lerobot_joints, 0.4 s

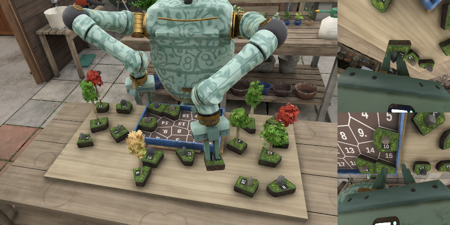R joints 126 32 -127 123 -89 77 38, 344 -151 137, -18 -5 -98, 27 -96 0, 40. L joints 116 18 -127 76 -100 74 -123, 609 166 139, 25 11 -96, -41 91 0, 17. Torso joints 355. Base. Camera 1210 227 794, -75 -24 -62, -24 97 -9
{"right_j1.pos": 125.9, "right_j2.pos": 32.0, "right_j3.pos": -126.8, "right_j4.pos": 123.2, "right_j5.pos": -89.1, "right_j6.pos": 77.2, "right_j7.pos": 37.9, "right_grip.pos": 36, "left_j1.pos": 115.6, "left_j2.pos": 18.4, "left_j3.pos": -126.9, "left_j4.pos": 75.8, "left_j5.pos": -99.6, "left_j6.pos": 73.6, "left_j7.pos": -123.3, "left_grip.pos": 15, "t1.pos": 354.9, "forward.pos": 0.0, "left.pos": 0.0, "turn_left.pos": 0.0}

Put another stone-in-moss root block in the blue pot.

{"right_j1.pos": 122.9, "right_j2.pos": 41.9, "right_j3.pos": -128.5, "right_j4.pos": 115.1, "right_j5.pos": -100.4, "right_j6.pos": 79.1, "right_j7.pos": -0.6, "right_grip.pos": 36, "left_j1.pos": 124.3, "left_j2.pos": 18.3, "left_j3.pos": -126.4, "left_j4.pos": 97.7, "left_j5.pos": -103.3, "left_j6.pos": 81.2, "left_j7.pos": -86.6, "left_grip.pos": 0, "t1.pos": 356.0, "forward.pos": -0.1, "left.pos": -0.2, "turn_left.pos": 0.0}
